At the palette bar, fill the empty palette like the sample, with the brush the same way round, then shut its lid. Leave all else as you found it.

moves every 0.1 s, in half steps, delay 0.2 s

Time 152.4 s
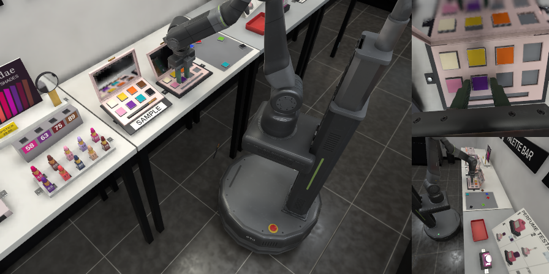C550 R478709505500600500566500575035e544592475

hold
hold
hold
hold
hold
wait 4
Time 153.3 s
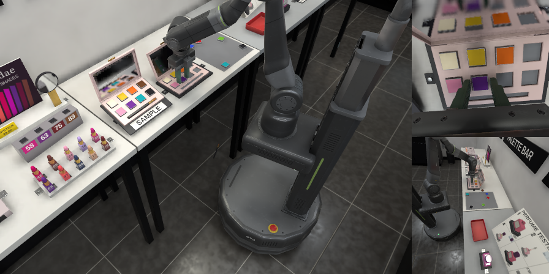C550 R478709505500600500566500575035e544592475

hold
hold
hold
hold
hold
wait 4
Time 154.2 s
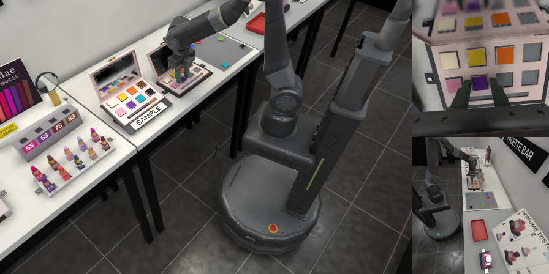C550 R478709505500600500566500575035e544592475

hold
hold
hold
hold
hold
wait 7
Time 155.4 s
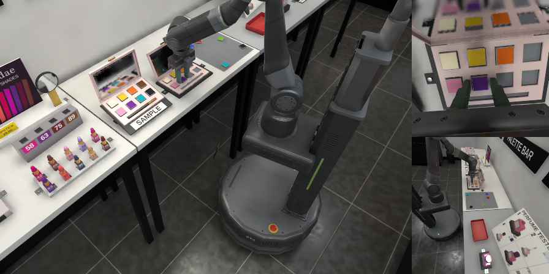C550 R478709505500600500566500575035e544592475

hold
hold
hold
hold
hold
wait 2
